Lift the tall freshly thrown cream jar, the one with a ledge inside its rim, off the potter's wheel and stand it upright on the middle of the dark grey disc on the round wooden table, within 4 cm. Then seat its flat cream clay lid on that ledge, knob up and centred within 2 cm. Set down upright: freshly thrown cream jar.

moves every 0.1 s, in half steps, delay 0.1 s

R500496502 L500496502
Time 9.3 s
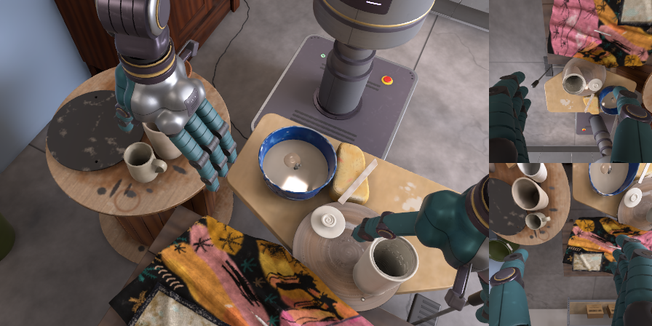C560 R462678363500600500588500453202t500381732i537616735m500616735r463616735e486522449 L582680301500600500412500548202t500620732i537383734m500383734r463383734e615522383

R514498497500498500500t500506500i500494500m500494500r500494500 L512496497
R535502491498494500500t500511500i500489500m500489500r500489500 L531496491
R564506480496490500500t500511500i500489500m500489500r500489500 L558496481
R588508472496488502500t500509499i500489499m500489499r500489499 L582496472
R601510467496484502500t500507499i500489499m500489499r500489499 L595496467
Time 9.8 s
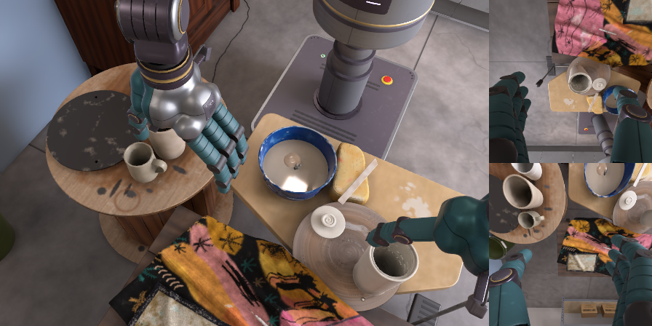C560 R471680360500600499591499458184t500392732i537604735m500604735r463604735e489522447 L590679298501600500412500548202t500620732i537383735m500383735r463383735e618522382

R605510464496482500500t500506500i500489500m500489500r500489500 L599498467
R603510464494484501500t500507500i500495500m500495500r500495500 L599496467
R603512464494484501500t500508500i500496500m500496500r500496500 L597496467
R603510466494484501500t500506500i500499500m500499500r500499500 L597496465
R603510466494484499500t500502501i500495501m500495501r500495501 L597496467
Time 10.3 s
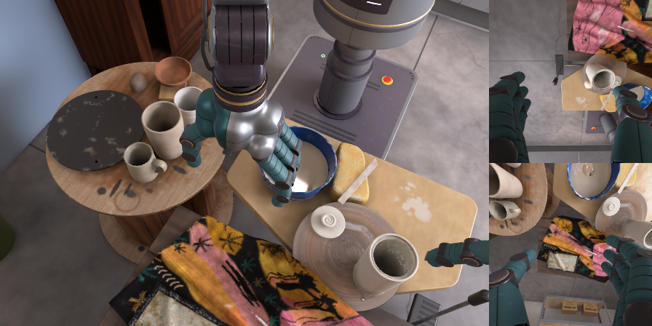C560 R502684349499600494596500473160t500403732i537592734m500592734r463592734e505522438 L619680288500600501412499548202t500620732i537383735m500383735r463383734e635527378

R601512467494484499500t500499500i500499500m500499500r500499500 L597496467
R601512467494482501500t500500499 L597496467
R603510464494482501500t500510500i500496500m500496500r500496500 L593496467
R603510464494484499500t500503500i500501500m500501500r500501500 L589496468
R601510467494484499500t500506500i500498500m500498500r500498500 L574496473
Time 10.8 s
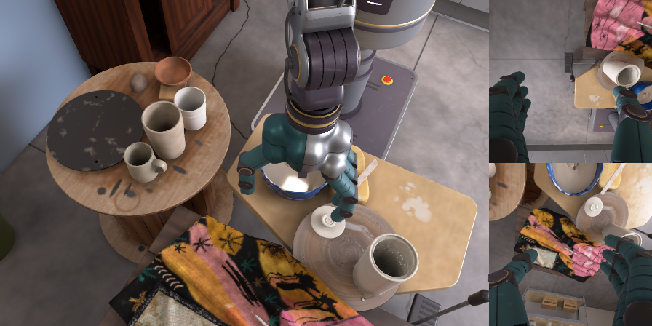C560 R527688339499600491599500488153t500407732i537589735m500589735r463589735e516525431 L643680280499600501412499548202t500620732i537383735m500383734r463383734e645533376

R601510467494484499500t500498500i500502500m500502500r500502500 L553496483e527534491
R603512466494484499500 L528494493
R601512465494484501500 L512494499
R601516467492484501500
R599522467492484499500
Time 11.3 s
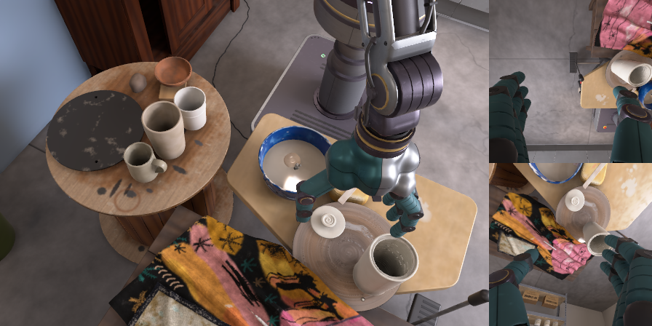C560 R558692329501599487600500504155t500407732i537590735m500590735r463590735e534533423 L654680276500600500412499548202t500620732i537383734m500383734r463383734e652538374

R596534469492484499500
R590546470492484499500
R578560473494488499500
R566570478
R547566486
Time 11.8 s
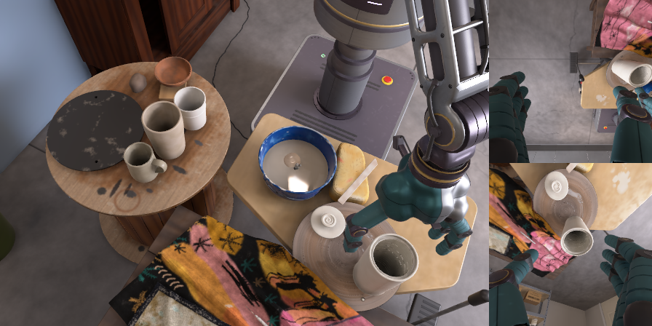C560 R581707320502599485599500515155t500407732i537590735m500590735r463590735e548551416 L654680276500600500412500548202t500620732i537383734m500383734r463383734e652537375

R529552491
R512528497
R502508500
L498494504
hold
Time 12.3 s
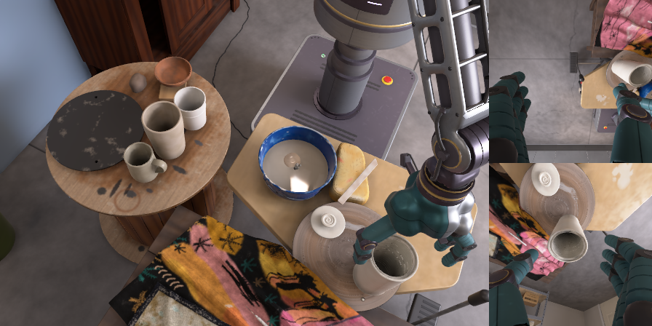C560 R586715319503599484599500515155t500407732i537590735m500590735r463590735e552558415 L653680276500600500412500548202t500620732i537383734m500383734r463383734e652537375

R498496502498500500500
R498496502
hold
L499492506
hold
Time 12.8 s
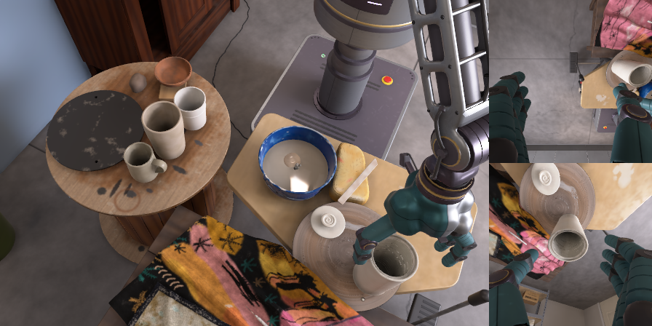C560 R585715319503598483599500515155t500407732i537590735m500590735r463590735e552557415 L653680276500600500412500548202t500620732i537383734m500383734r463383734e652537375

L498492504
hold
hold
R494516497t500502500i500499500m500499500r500499500
R487538493t500508500i500494500m500494500r500494500
R487556495t500512500i500489500m500489500r500489500
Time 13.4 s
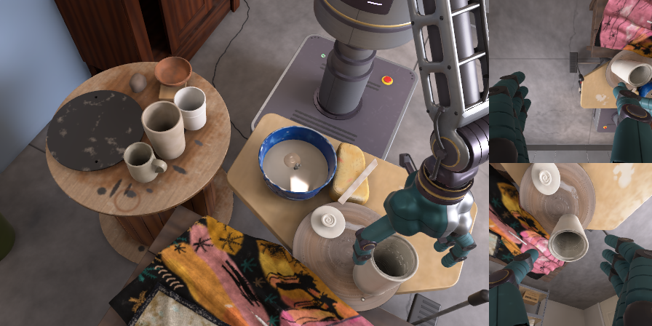C560 R585716318503598483599500515155t500407732i537590735m500590735r463590735e552559415 L653679276500600500412500548202t500620732i537383734m500383734r463383734e651537375

R494560497i500489500m500489500r500489500
R498562500t500507500i500490500m500490500r500490500
R498560502t500504500i500495500m500495500r500495500
R500552502t500504500i500496500m500496500r500496500
R500540502t500497500
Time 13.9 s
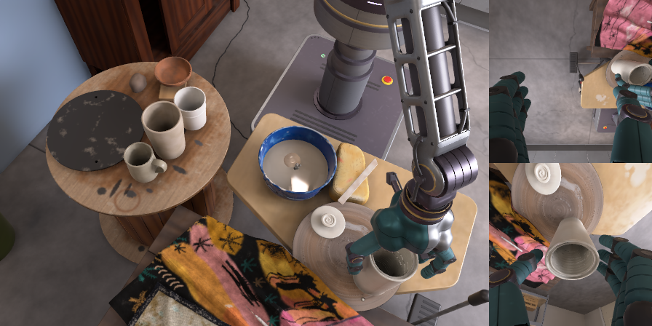C560 R583735317503599484599500515129t500419732i537576735m500576735r463576735e553579414 L653679276500600500412500548202t500620732i537383734m500383734r463383734e652537375

R500520502t500505500i500493500m500493500r500493500
Rt500502500i500499500m500499500r500499500
Rt500506500i500498500m500498500r500498500
Rt500502500i500503500m500503500r500503500
Ri500502500m500502500r500502500
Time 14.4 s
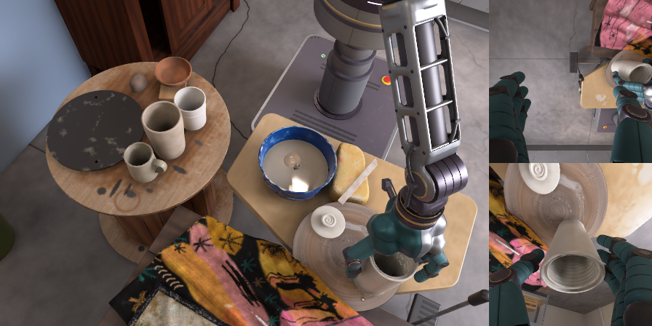C560 R583739317503598483599500515123t500422732i537573735m500573735r463573735e554581414 L653679276500600500412500548202t500620732i537383734m500383734r463383734e652537375

hold
R500494504
R500492504
R498492504
R498494504
hold
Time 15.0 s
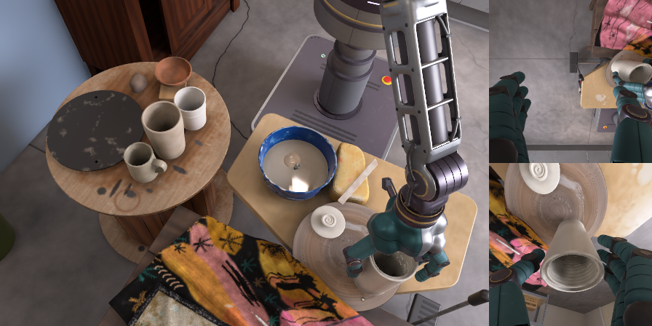C560 R583738317503598483599500515123t500423733i537574735m500574735r463574735e554580414 L653679276500600500412500548202t500620732i537383734m500383734r463383734e652537375

hold
Rt500504500i500496500m500496500r500496500
Ri500495500m500495500r500495500
hold
Rt500503500i500495500m500495500r500495500
Rt500503500i500495500m500495500r500495500
Rt500503500i500495500m500495500r500495500
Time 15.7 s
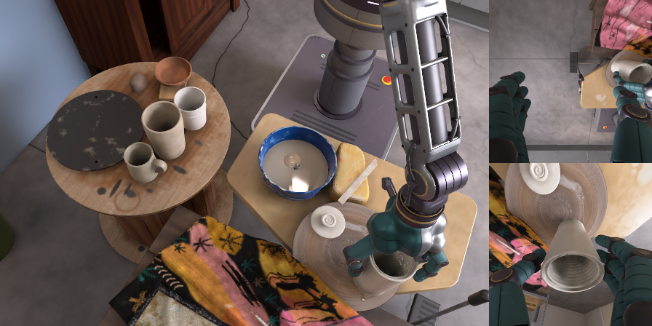C560 R583738317503598483599500515113t500427732i537568735m500568735r463568735e554580414 L653679276500600500412500548202t500620732i537383734m500383734r463383734e652537375

Rt500504500i500495500m500495500r500495500
Rt500504500i500495500m500501500r500495500
Rt500504500i500495500m500501500r500495500
Rt500504500i500495500r500495500
Rt500504500i500495500r500495500
Rt500504500i500495500r500495500
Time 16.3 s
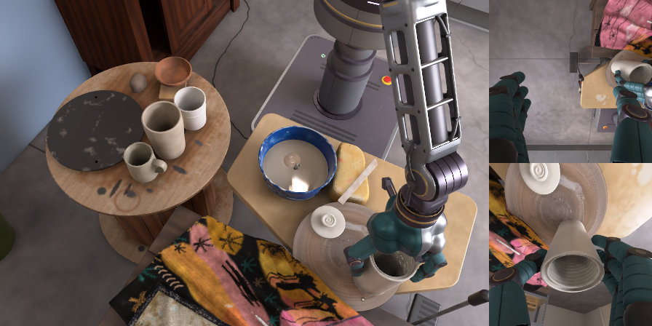C560 R583738317503598483599500515107t500432732i537560735m500568735r463560735e554580414 L653679276500600500412500548202t500620732i537383734m500383734r463383734e652537375

Rt500505500i500500499r500495500
Rt500505500r500495500
Rt500500499i500501500r500495500
Rr500495500
Rt500506499i500497500m500497500r500497499
Rt500515498i500493499m500493499r500494498
Rt500522497i500489499m500489499r500491498
hold
R500488504t500521497i500489499m500489499r500489499
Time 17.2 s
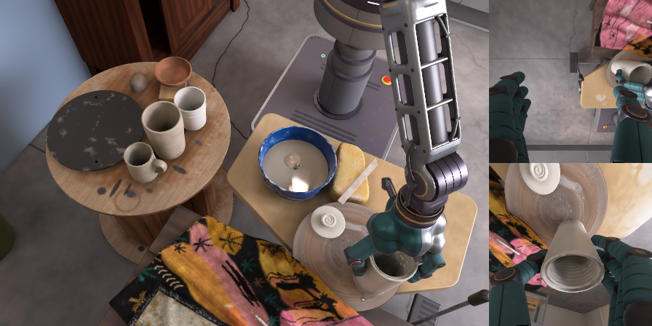C560 R583739317503598483599500515100t500438732i537559734m500566734r463553734e554580414 L653679276500600500412500548202t500620732i537383734m500383734r463383734e652537375

R500472504
R500450502m500488499
R500424500
R500414500
R500430502
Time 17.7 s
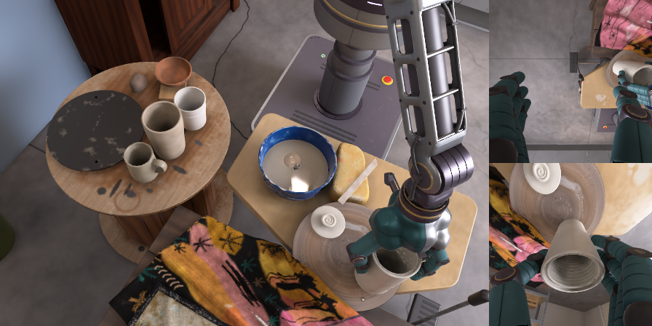C560 R583731317503598482599500515099t500439732i537559734m500566735r463552735e553572414 L653679276500600501412500548202t500620732i537383734m500383734r463383734e652537375

R498454502
hold
R500488502
hold
hold
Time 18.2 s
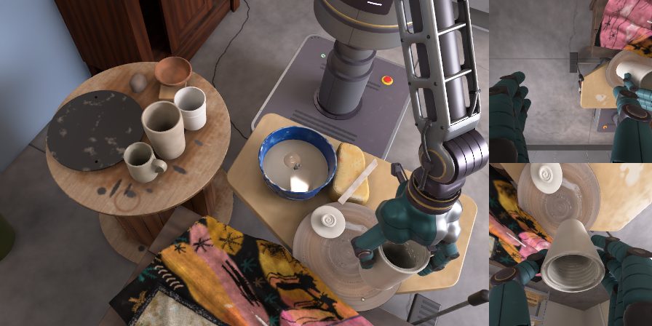C560 R583722317503598483599500515099t500439732i537559734m500566735r463552735e552565414 L653679276500600500412500548202t500620732i537383734m500383734r463383734e652537375

hold
R498466504
R496440504
R489408507e493440507
R481392514502500500500
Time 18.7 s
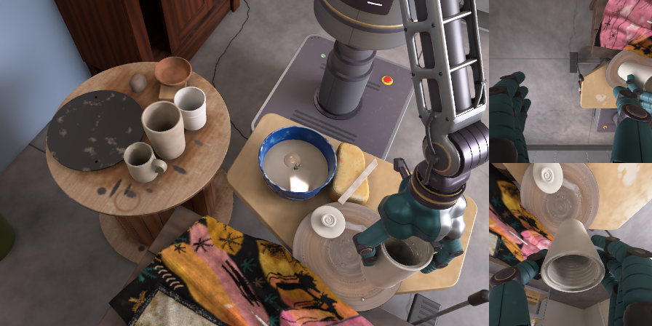C560 R582713318503598482599500515099t500439732i537559735m500566735r463552735e551555416 L653679276500600501412500548202t500620732i537383734m500383734r463383734e652537375

R468386521
R455392530
R437406538504508500500
R428420545504516500500
R418436552504520500500
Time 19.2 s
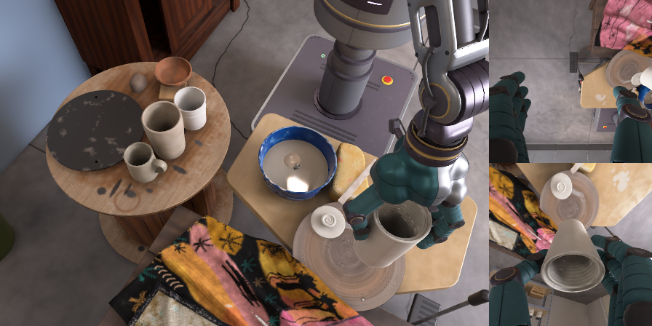C560 R569688325502598481600500510099t500439732i537559735m500566735r463552735e540530424 L653679276500600501412500548202t500620732i537383734m500383734r463383734e652537375

R411450554504520500500
R405464557504520500500
R401474559504518502500
R403482561504516502500
R401488561504516502500
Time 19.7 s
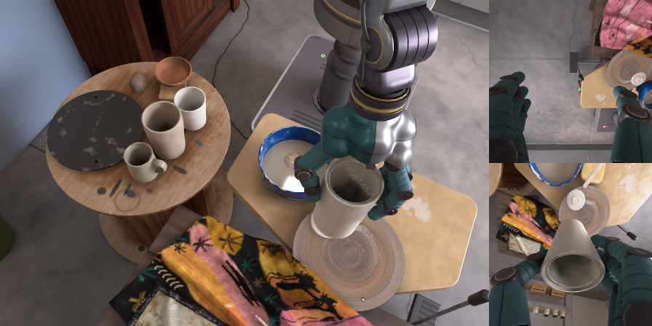C560 R544681340499598481600499492099t500439732i537559735m500566735r463552735e528515433 L653679276500600501412500548202t500620732i537383734m500383734r463383734e652537375

R401492561504518500500
R401492561504518500500
R403492561504516502500
R403492559502516502500
R405492559502516502500
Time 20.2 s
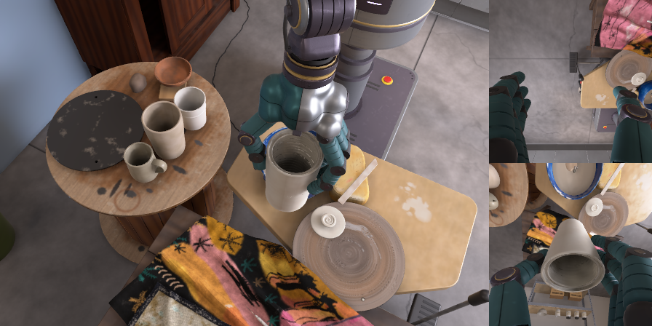C560 R518681355497598482597499477099t500439732i537559735m500566735r463552735e516508442 L653679276500600501412500548202t500620732i537383734m500383734r463383734e652537375

R403492559502516502500
R403492561504516500500
R401492561502518500500
R401492561502518500500e460498526
R405492561502516500500e462500524
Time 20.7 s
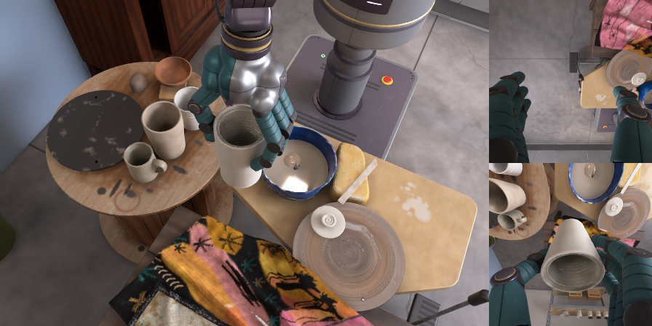C560 R491681370494598483592499462099t500439732i537559735m500566735r463552735e503504451 L653679276500600501412500548202t500620732i537383734m500383734r463383734e652537375

R405490559502516502500e456502526
R403492559502516502500e454504528
R403494561502516502500e454506528
R403492559500516500500e453506530
R403490559500518500500e453506532
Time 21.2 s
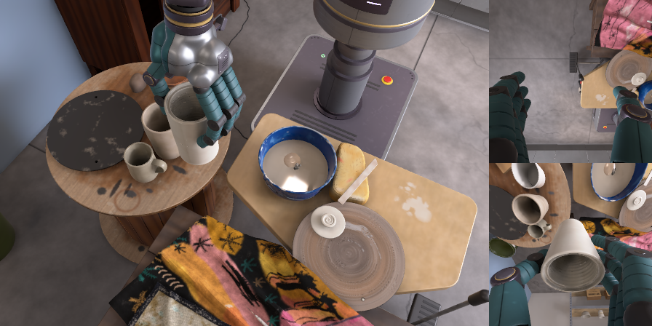C560 R465681385492599485586499449099t500439732i537559735m500566735r463552735e491503460 L653679276500600500412500548202t500620732i537383734m500383734r463383734e652537375

R403490561500518502500e453510534
R405492561500516502500e455512532
R403492559500516502500
R403492559500516500500
R405494561500518500500
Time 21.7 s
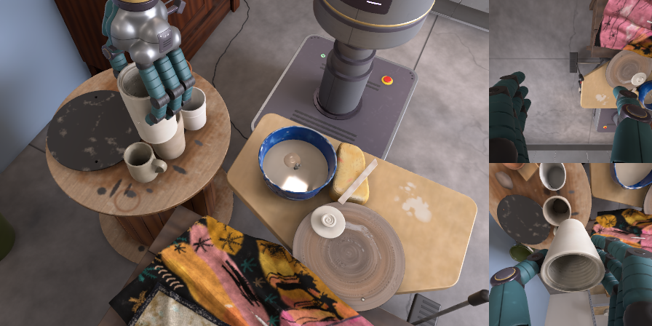C560 R439681401490599487577500436099t500439732i537559735m500566735r463552735e478504471 L653679276500600500412500548202t500620732i537383734m500383734r463383734e652537375

R403492561500518502500
R403490559500516502500
R403492559500516502500
R405498559500518502500
R407506559498518502500
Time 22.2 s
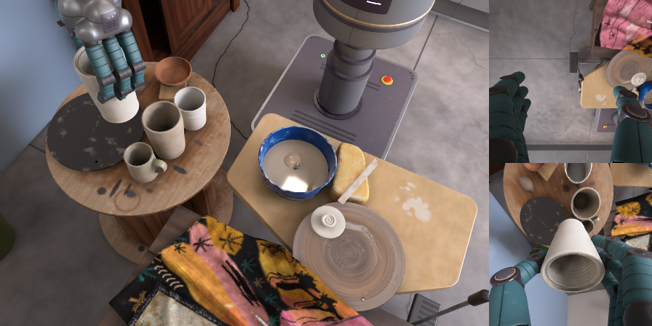C560 R416681414488599489567500426099t500439732i537559735m500566735r463552735e469507480 L653679276500600500412500548202t500620732i537383734m500383734r463383734e652537375

R407516557498520502500
R413534554498520502500
R422550549500518502500
R436570542500512502500
R449582531
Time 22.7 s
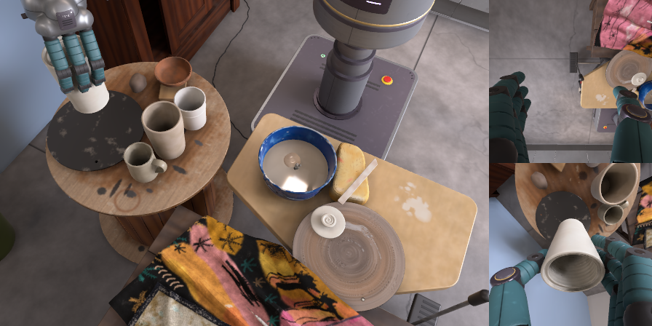C560 R392692428487599492553500415099t500439732i537559735m500566735r463552735e458518486 L653679276500600500412500548202t500620732i537383734m500383734r463383734e652537375

R468592523
R481590514
R493570507
R500544502
R504514500
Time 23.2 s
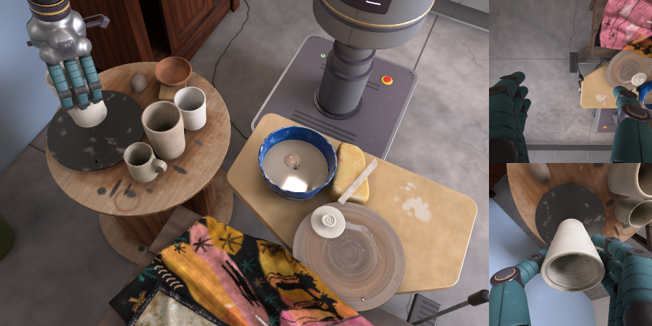C560 R384716432486599492552500415099t500439732i537559735m500566735r463552735e448539485 L653679276500600500412500548202t500620732i537383734m500383734r463383734e652537375

R506498499498500502500
hold
hold
hold
hold
hold
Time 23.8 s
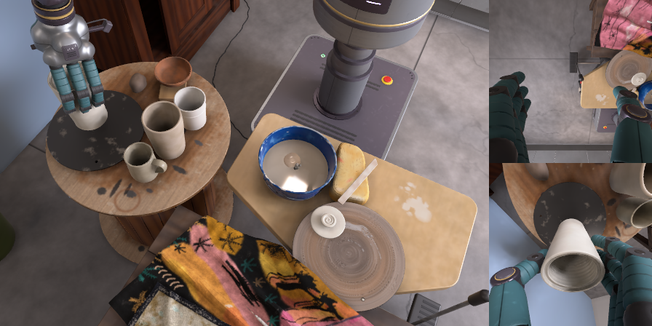C560 R385718432485598491552500415099t500439732i537559735m500566735r463552735e448541484 L653679276500600500412500548202t500620732i537383734m500383734r463383734e652537375

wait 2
R502508504
R501524506
R501538508
R499540508
R501536508
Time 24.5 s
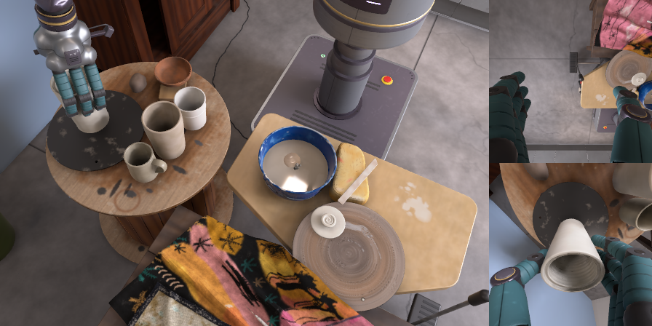C560 R385723433486599491552500415099t500439732i537559735m500566735r463552735e447546483 L653679276500600500412500548202t500620732i537383734m500383734r463383734e652537375

R501526506
R502516504
R502510504
R502506502
R500504502
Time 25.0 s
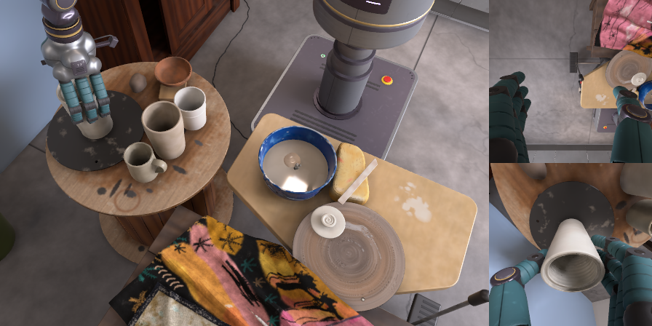C560 R384733434485599491552500415099t500439732i537559735m500566735r463552735e445554482 L653679276500600500412500548202t500620732i537383734m500383734r463383734e652537375

hold
hold
R502498502500500500500
R502502502t500515499i500491499m500491500r500492499
R502500502t500505500i500497500m500497500r500497500
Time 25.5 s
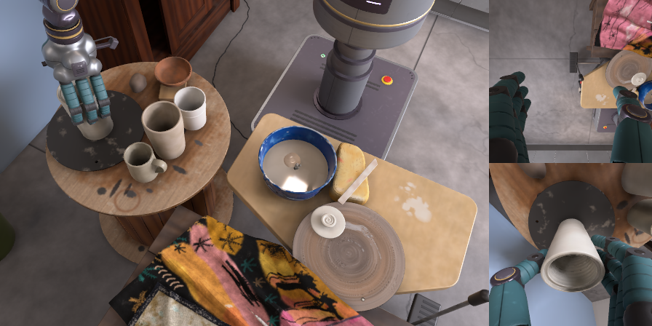C560 R384734434486599491552500415099t500439732i537559734m500566734r463552735e445555483 L653679276500600500412500548202t500620732i537383734m500383734r463383734e652537375

R504498502t500499500i500501500m500501500r500501500
R504498502t500499500i500502500m500502500r500502500
Rt500499500i500502500m500502500r500502500
Rt500498500i500503500m500503500r500503500
Rt500495500i500506500m500505500r500508500
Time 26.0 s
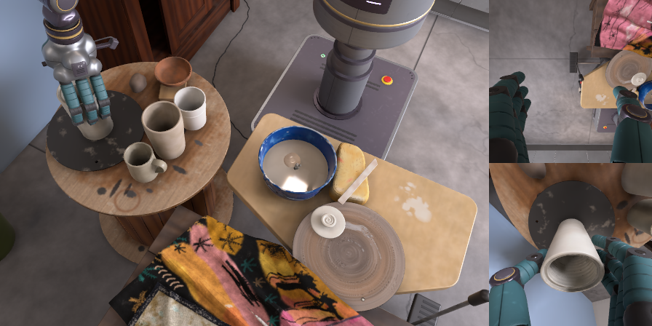C560 R384734434485599491552500415103t500436732i537560734m500568735r463554735e445555483 L653679276500600500412500548202t500620732i537383734m500383734r463383734e652537375

Rt500488500i500511500m500511500r500520500
R500492500t500481499i500515500m500515500r500522499
R500478500t500481500i500517500m500517500r500521500
R500458502t500483500i500518500m500518500r500517500e510472495
R500430502t500486500i500517500m500516500r500516500
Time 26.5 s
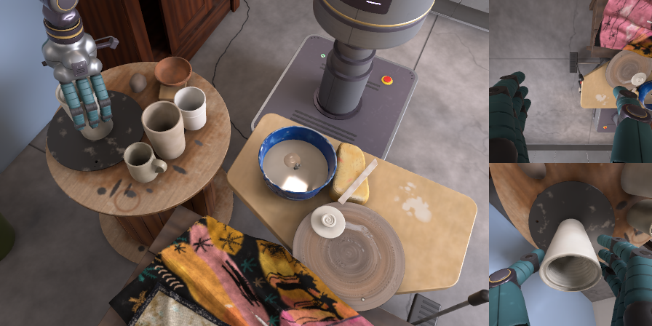C560 R385731434485599491552500415141t500417732i537579735m500586735r463580735e446551482 L653679276500600500412500548202t500620732i537383734m500383734r463383734e652537375

R500410502t500490500m500509500
R500404500m500502500
R500410500m500498500
R500432500m500496500
R500452500m500496500
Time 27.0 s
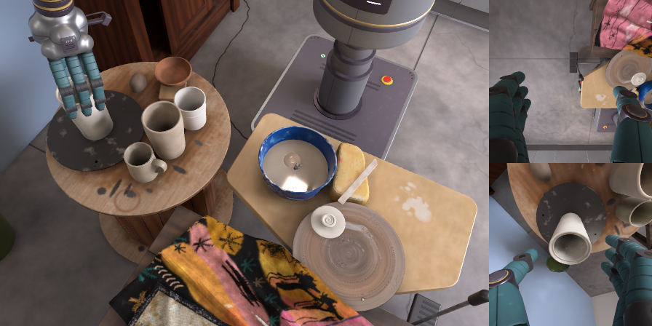C560 R385709434484598490552500415163t500406732i537593735m500597735r463593735e450533486 L653679276500600500412500548202t500620732i537383734m500383734r463383734e652538375

R500476502
hold
hold
hold
hold
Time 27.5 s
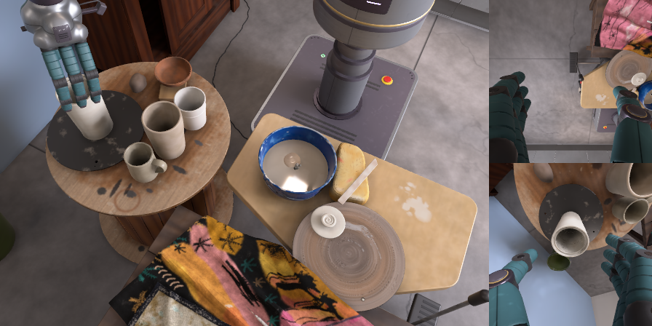C560 R384705434485599491552500415160t500405732i537593735m500594735r463593735e450532487 L653679276500600500412500548202t500620732i537383734m500383734r463383734e652538375

Rt500496500i500512499m500503500r500512499
Rt500488501i500528495m500511500r500528495
Rt500482501i500548486m500518500r500548486
Rt500484501i500555476m500518500r500555476
Ri500543477m500512499r500542477
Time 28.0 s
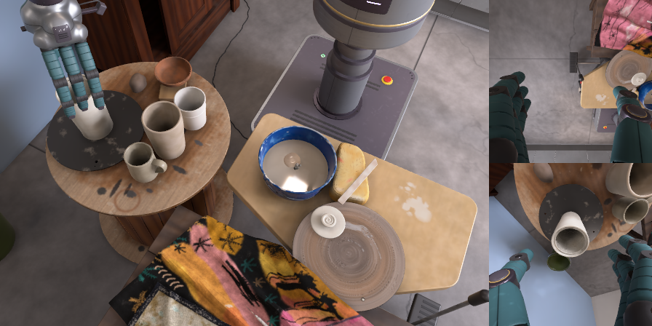C560 R384705434485599491552500415195t500388733i537641722m500612735r463641722e450532487 L653679276500600500412500548202t500620732i537383734m500383734r463383734e652537375

Rt500495500
Rt500495499i500508493r500508494
Rm500501500r500503498
R504496500t500501499m500497500
R521496492500496500500t500508499i500504496m500491500
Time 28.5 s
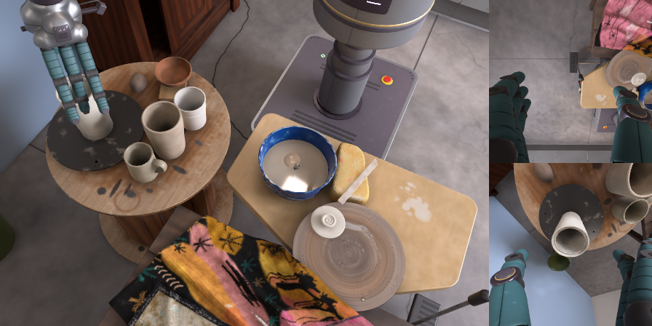C560 R385705434486599491552500415202t500382733i537658712m500616734r463664707e450532487 L653679276500600500412500548202t500620732i537383734m500383734r463383734e652537375

R545496482500492500500t500511499m500488500
R569496469502488500500t500510499m500488500
R589496462504484498500t500508500m500488500
R600498455504482498500t500507500m500488500
R602498454504484498500t500506500m500488500
